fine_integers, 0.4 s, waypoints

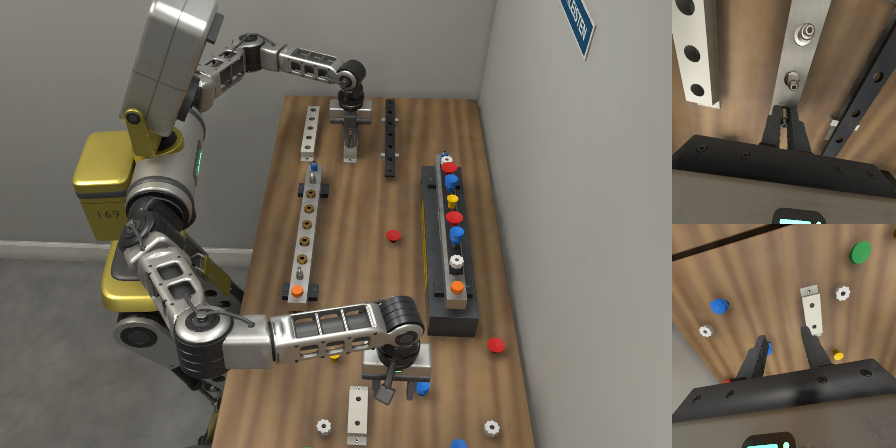R 469 -458 132, 0 0 -100, -99 11 0, 46. L 453 360 50, 0 0 -100, 99 -12 0, 10. Base. Camera 354 -1013 1113, 3 70 -71, 100 -5 -2
46867,-45796,13211,-20891,23432,73,4626,45317,35999,5027,-23495,-20841,31,1026,0,0,0

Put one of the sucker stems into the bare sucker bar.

46851,-45792,13224,-20889,23432,71,4626,44746,34327,9147,-23488,-20850,34,24,5,1,1
